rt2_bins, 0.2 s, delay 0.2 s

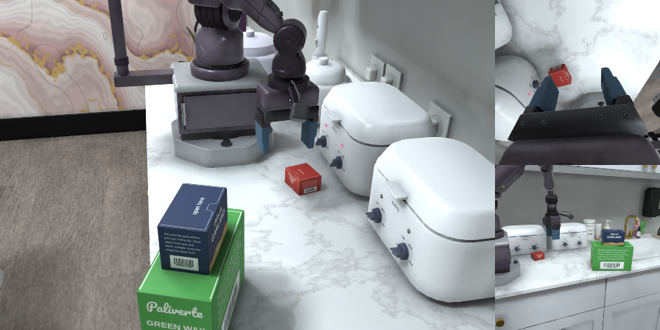R 296 74 144, 1 -1 -100, 10 -99 1, 72. Camera 1072 -139 535, -86 16 -48, 18 98 0

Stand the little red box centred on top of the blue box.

0 107 144 108 129 127 137 58
